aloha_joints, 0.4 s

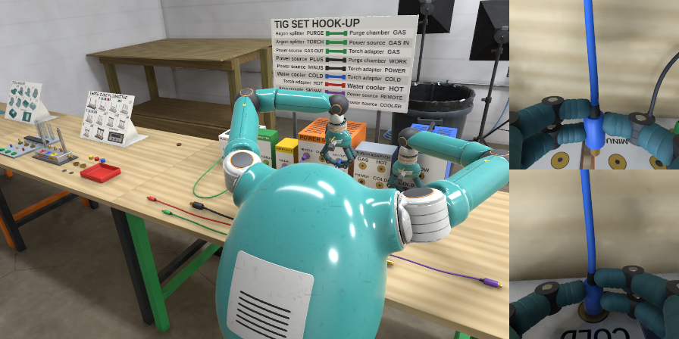R joints 107 54 -75 91 85 -83 -28, 578 -124 53, 13 0 -99, 1 100 1, 8, tips 0 -15 130, 12 8 131, -12 12 131. L joints 130 60 -84 111 104 -85 -13, 472 90 176, 13 0 -99, 1 100 0, 8, tips 0 14 128, 12 -10 130, -12 -12 130. Torso joints 393. Base. Camera -663 -300 762, 75 49 -44, 52 -85 -7
[2.274, 1.053, -1.470, 1.929, 1.807, -1.476, -0.224, 0.07, 0.000, 0.014, 0.128, 0.012, -0.010, 0.130, -0.012, -0.012, 0.130, 1.862, 0.934, -1.315, 1.587, 1.485, -1.442, -0.486, 0.06, 0.000, -0.015, 0.130, 0.012, 0.008, 0.131, -0.012, 0.012, 0.131, 0.393, 0.000, 0.000, 0.000]

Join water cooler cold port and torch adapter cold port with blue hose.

[2.274, 1.053, -1.470, 1.926, 1.808, -1.477, -0.226, 0.00, 0.000, -0.001, 0.119, 0.012, 0.003, 0.122, -0.012, 0.004, 0.121, 1.867, 0.934, -1.320, 1.580, 1.482, -1.434, -0.488, 0.00, 0.000, 0.003, 0.118, 0.012, -0.006, 0.122, -0.012, -0.004, 0.122, 0.393, 0.000, 0.000, 0.000]
